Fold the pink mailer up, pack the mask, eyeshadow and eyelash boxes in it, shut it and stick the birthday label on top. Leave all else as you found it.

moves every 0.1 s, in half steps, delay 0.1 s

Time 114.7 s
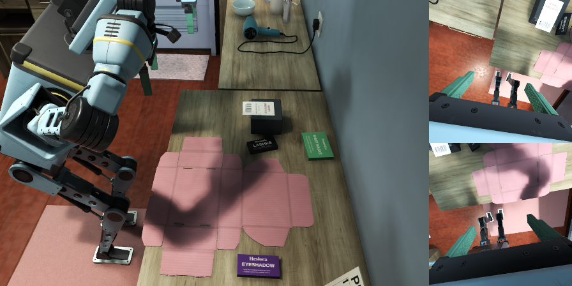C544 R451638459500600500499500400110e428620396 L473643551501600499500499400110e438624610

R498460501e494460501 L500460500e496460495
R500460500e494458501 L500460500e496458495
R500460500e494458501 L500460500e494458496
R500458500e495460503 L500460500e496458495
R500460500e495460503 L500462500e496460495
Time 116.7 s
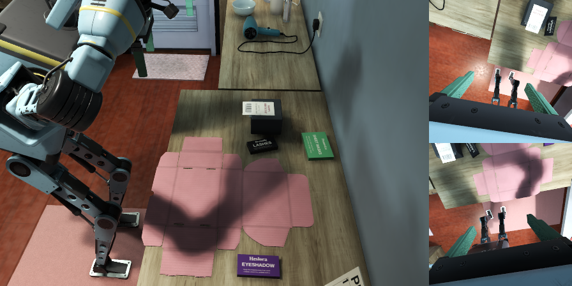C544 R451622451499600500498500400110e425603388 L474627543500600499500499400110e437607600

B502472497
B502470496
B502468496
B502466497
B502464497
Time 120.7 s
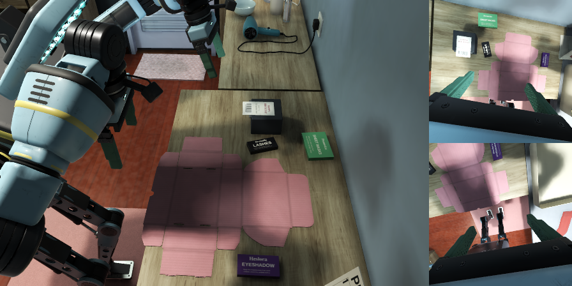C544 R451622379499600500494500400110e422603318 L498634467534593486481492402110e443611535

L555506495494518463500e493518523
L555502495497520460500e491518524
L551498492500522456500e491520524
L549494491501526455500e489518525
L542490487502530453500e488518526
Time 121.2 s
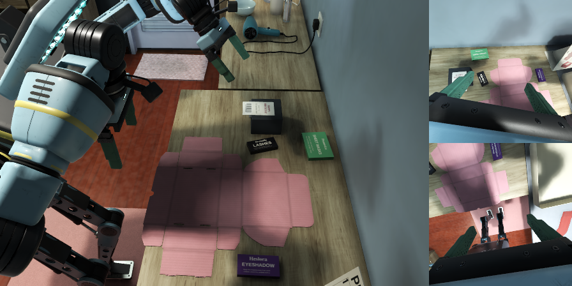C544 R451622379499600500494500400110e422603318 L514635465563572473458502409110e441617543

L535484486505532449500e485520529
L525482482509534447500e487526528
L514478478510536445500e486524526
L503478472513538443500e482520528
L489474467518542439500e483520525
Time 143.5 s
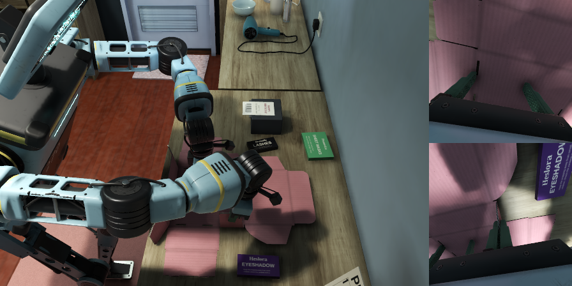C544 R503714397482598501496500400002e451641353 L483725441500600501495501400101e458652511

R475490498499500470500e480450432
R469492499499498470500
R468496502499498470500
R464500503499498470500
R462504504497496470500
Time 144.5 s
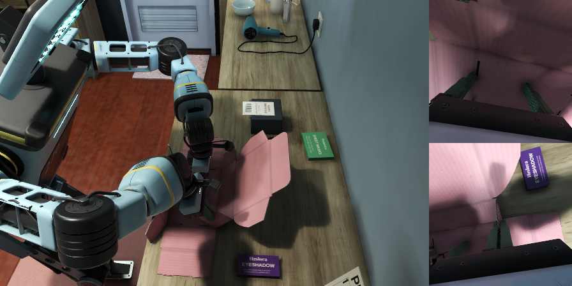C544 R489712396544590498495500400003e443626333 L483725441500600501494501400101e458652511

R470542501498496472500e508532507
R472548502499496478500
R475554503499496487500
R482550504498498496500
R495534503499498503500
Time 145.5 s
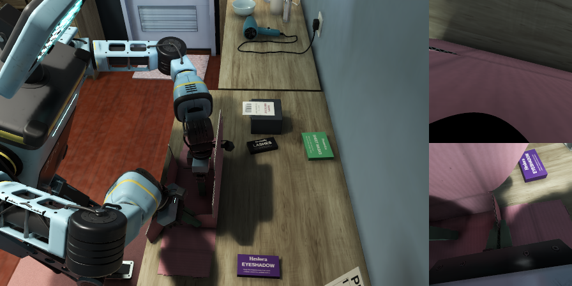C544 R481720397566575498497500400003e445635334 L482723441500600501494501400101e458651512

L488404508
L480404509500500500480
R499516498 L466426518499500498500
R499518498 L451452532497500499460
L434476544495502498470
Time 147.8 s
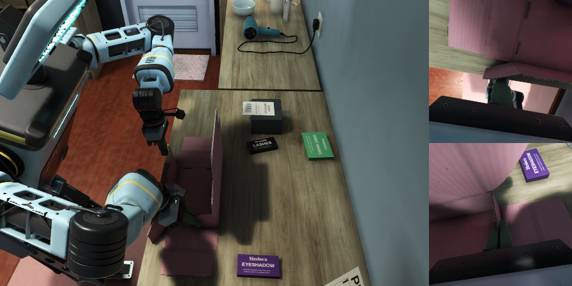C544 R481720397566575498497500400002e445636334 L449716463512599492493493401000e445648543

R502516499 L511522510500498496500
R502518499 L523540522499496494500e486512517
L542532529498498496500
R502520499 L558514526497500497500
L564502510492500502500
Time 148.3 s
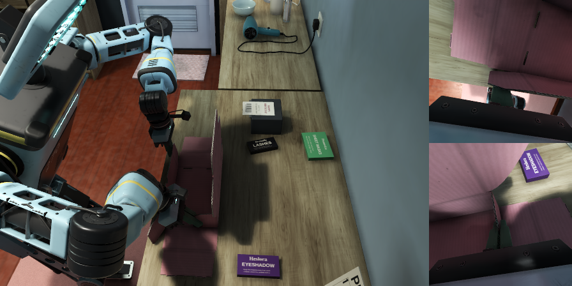C544 R481720397566575498497500400002e445636334 L456721467515598491494492400000e443650546

R502522499 L567498493488500508500
L563494473489502514500
L553492458490502518500
L538492443494502520500
L521492435498504521500
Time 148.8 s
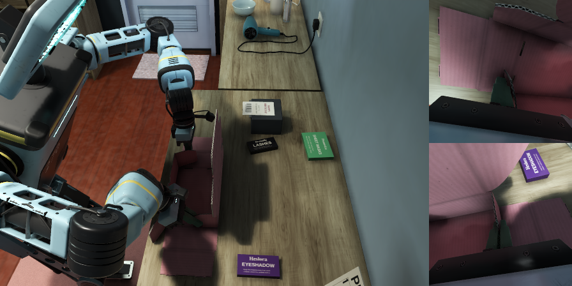C544 R481720397566575498496500400002e445636334 L472720460502598482495483402000e447650541

L500496434501504517500e539496436
L482500438501502511500
L465502448500500504500
L457504458499500503500
L469504477
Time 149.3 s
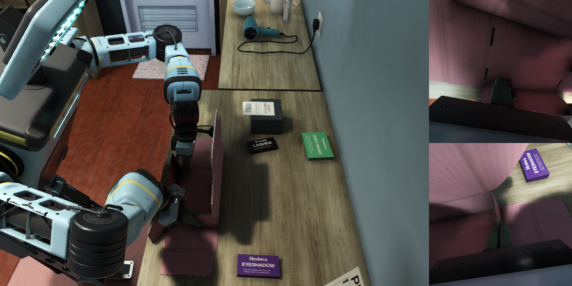C544 R481720397566575498496500400002e445636334 L467719446493598483494483402000e453650529

L494500496
L523486516497500499500
L544474533495500498500
R501522497 L542480544488498492500
L533492549480496490500
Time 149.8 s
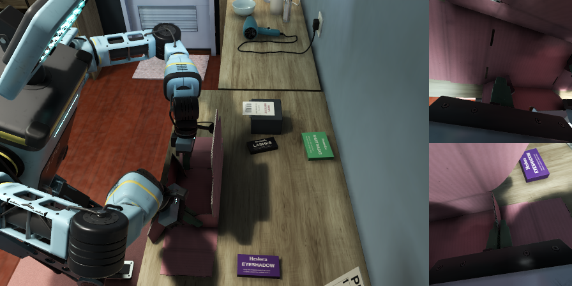C544 R481720397566575498497500400002e445636334 L470716450496597478494478403000e450649534

L526498552472492493500
L525496555469488495500
L525494555468488497500
L525494555467486500500
L525496555466486498500e436508558
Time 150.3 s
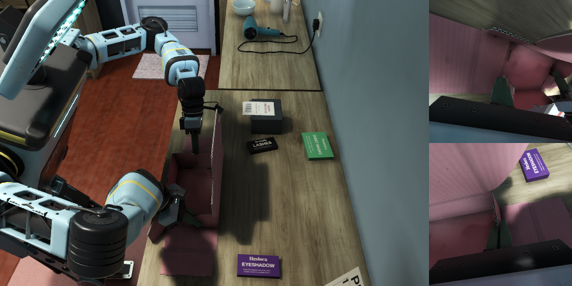C544 R481720397566575498497500400002e445636334 L477714464503587452503452413000e434653555

L526496552466488498500
L536496545466488498500
L550496541468486497500
L572498533469486495500
L590500524470488492500
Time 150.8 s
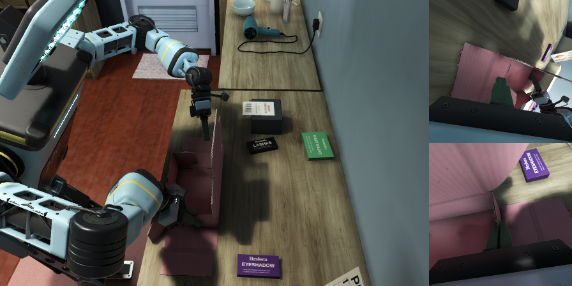C544 R481720397566575498497500400002e445636334 L489713477514568428510427432000e423658563

L594502512472490491500
L584504496474490492500
L546510457485494496500e530524469
L508514426
L496508443
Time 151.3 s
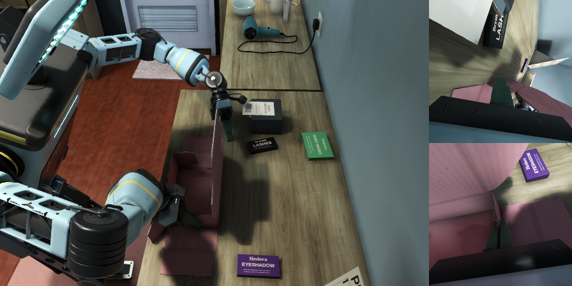C544 R481720397566575498497500400002e445636334 L504714472521554418510416447000e429666557

hold
L502502499
hold
L497502499
L470502503
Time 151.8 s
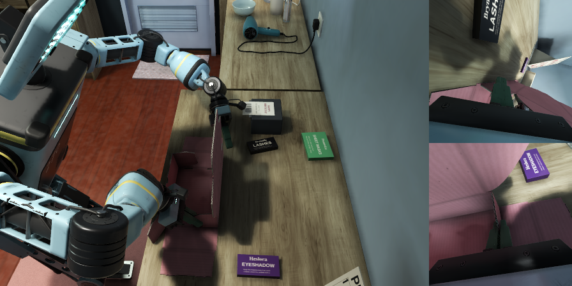C544 R481720397566575498497500400002e445636334 L503714467522554419510416447000e431666555

L444506504499498498500
L436506494502492495500
L442506485503488492500
L461504483503490492500
L483502486502492495500
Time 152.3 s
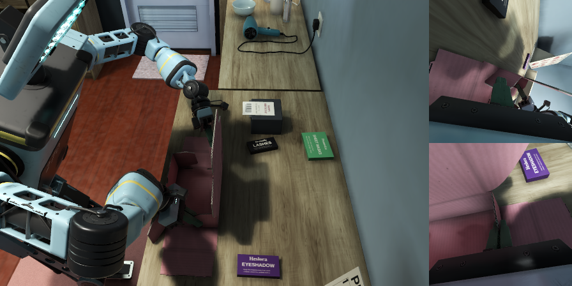C544 R481720397566575498497500400002e445636334 L489715466531554421509416446000e423662562

L492502488503494497500e509476500
L495502489503494497500e513470499
L491502486503494497500
L490502487503494497500
L490502487504494494500
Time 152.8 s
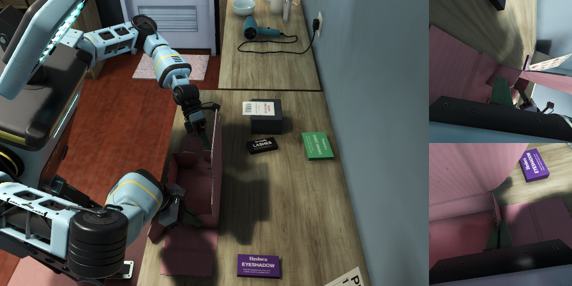C544 R481720397566575498497500400002e445636334 L486715463538554425509417445000e425656562

L490502478508494494500
L490502469513492494500
L494502463516488491500
L500502452522490490500
L510502436528494494500
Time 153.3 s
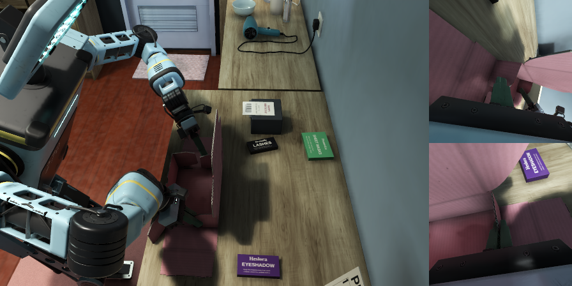C544 R481721397566575497496500400003e445636334 L484715456549560436508424435000e426667558

L526504427531498497500
L541502437531500497500
L533500461522500499500
L513498485509500500500
L490502518497506508500
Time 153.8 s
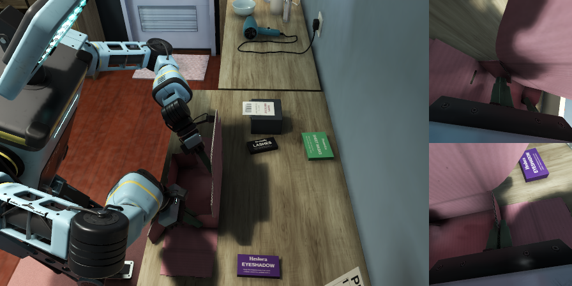C544 R481721397566575497496500400002e445636334 L490715442551571451507440420000e440669543

L468504546488512517510
L467502568488516521508
L479498574490520522500
L490492579493522519512
L495490586497524517500e456474542
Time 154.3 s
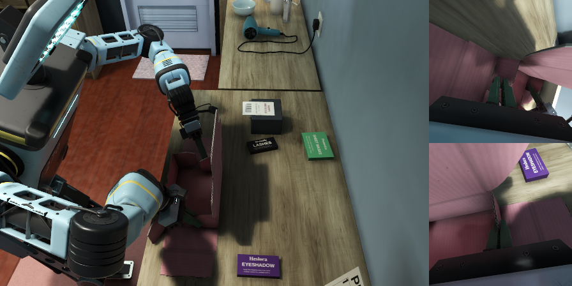C544 R481721397566575497496500400002e445636334 L483715457532573440507435424006e432662555

L503486587500522513540
L512484589502516504537
L522484591501508493540
L529486592501504488540
L529490577501500488540
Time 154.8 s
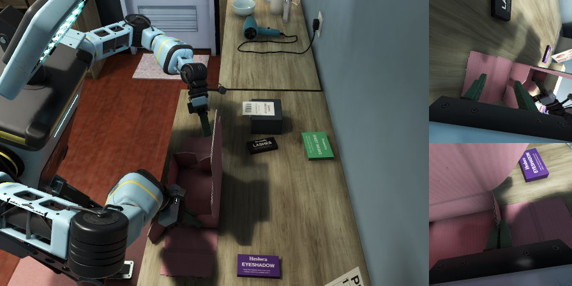C544 R481721397566575497496500400002e445636334 L487710484521574436497435424074e417655567

L518494540501500493500
hold
hold
R500518500504498505500 L504512498
R500516500509498505500 L507520497
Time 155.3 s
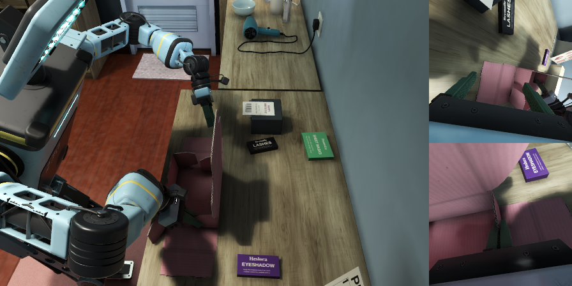C544 R481721397566575498496501400002e445636334 L489710489524573436495435424100e415655568

R500514500512498503500 L506522495
R500512500512498503500 L507520490500502500500
R500512500 L503514477
L499506465
L499500459
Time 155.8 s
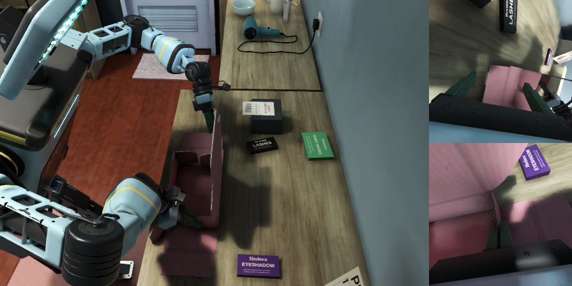C544 R481721397566575502496507400002e443637330 L490714484523573436494435424100e419657566

L499498459500500500480e523496487
R501514502497498503500 L500488471
R501516502494498505500 L499476483500500500460
R500518504494498505500 L499488487503500501460
R500520504494498505500 L502504490504500500460
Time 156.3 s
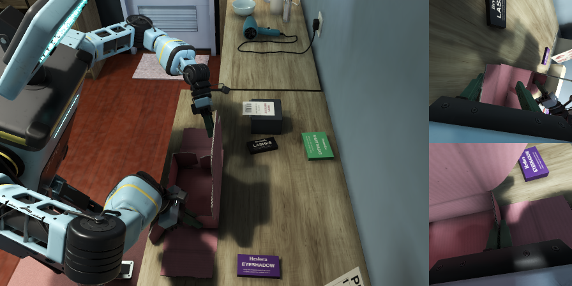C544 R481721396566576499496502400002e444636332 L489711478523574437495437423054e422656564

R500520504495498504500 L502510495503500501461
L503510501502500499461
L503512505
L503510505
hold
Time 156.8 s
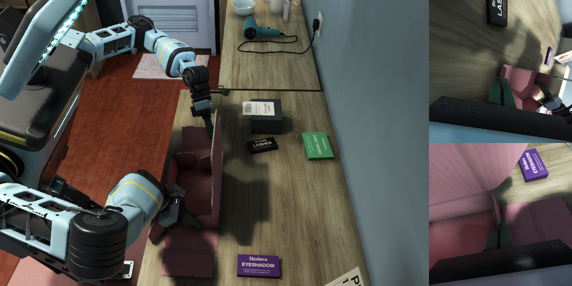C544 R481721397566575497496500400002e445636334 L489713477523575438494438422003e423657564

L503502503504502500500
L503492497517502499500
L499482489529502500500
L499478483535502499500
L499480483535502499500
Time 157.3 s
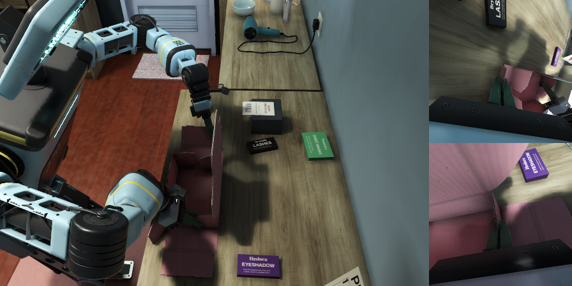C544 R481721397566575497496500400002e445636334 L489710475524585453494453412002e428653560

L500482480534502498500
L500486480534502498500
L500488480534502498500
L499488478532502498510
L500488476532502498504
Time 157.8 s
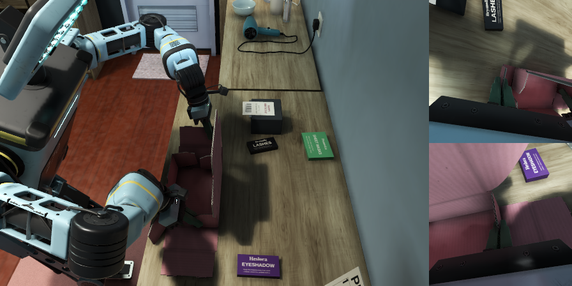C544 R482721397566575497496500400002e445636334 L489705471526594479494480402003e438649552

L500488471532502498515
L500488456530502497500e552472426
L497490442526500499535
L496492434515500500500
L494494426503502501510
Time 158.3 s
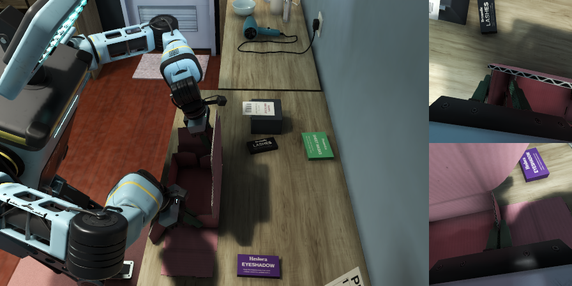C544 R482721397566575498496501400002e445636333 L488702460528596505494507400041e451643534

L497500431496500502500
L498504433490500502500
L497516435486502502500
L498528444485502500471
L499542470491500500500
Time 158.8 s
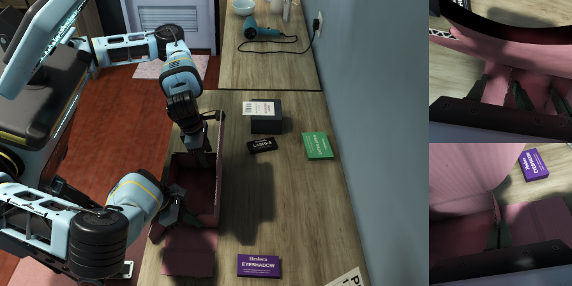C544 R482721397565576497496500400003e445636334 L487703442527596498493500400053e457645518

L502554499502500499460
L502568519513500499463
L503576521515502500471
L504570514514500496500
L503562512512500492500
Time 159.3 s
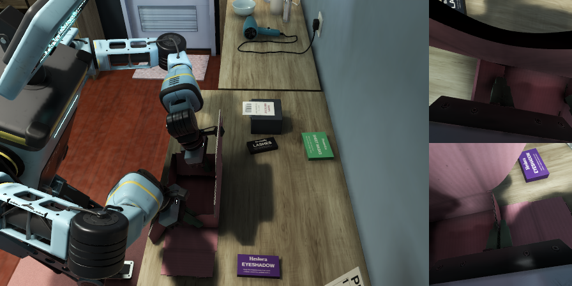C544 R482721397566575498496500400002e445636334 L487717443531595507493510401000e458651514

L502548528508502488500
L504538547503502483500
L504524551501500482500
L505514548501500484500
L504510542501500484500
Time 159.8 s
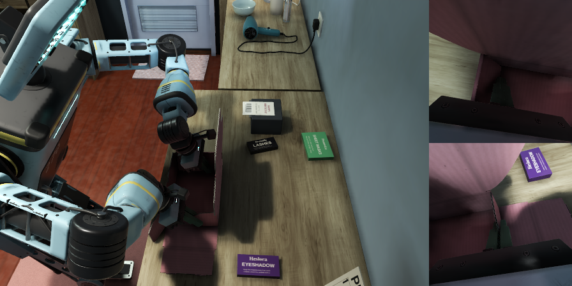C544 R481721398566575500499501400003e445636334 L487720449546588507492512401000e456653520

L505506535502500486500
L504504529505498491500
hold
hold
hold
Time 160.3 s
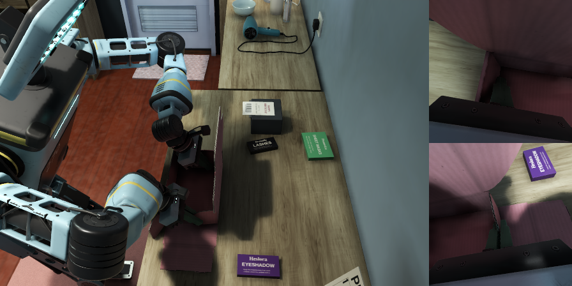C544 R481721399566575502501502400003e445636334 L487720452553585505491512401000e455653523

L504502518515498489500
L503500516522500477500
L501506513518502476500
L502514510509500481500
L502522514504498485500
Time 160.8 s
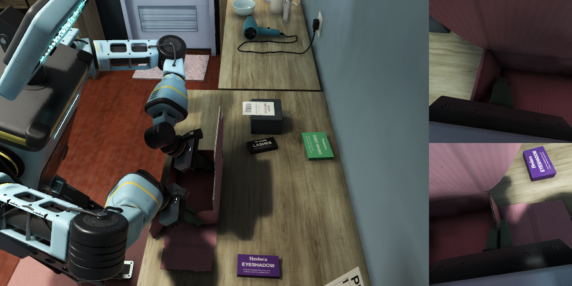C544 R481721399566575502501502400004e445636334 L487720451566575510491521403000e457654518

R501518484 L503528516502498486500
R503510483e502494504 L503530516
R503500483
R504498485
hold
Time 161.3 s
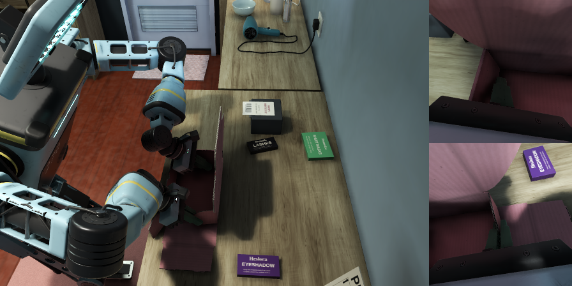C544 R481720399565576502501502400004e445635334 L487720451569572511491524403000e457654517

L502528514497498493500
hold
hold
R507504486 L502526514496496495500
R507508486 L502514510493494508500
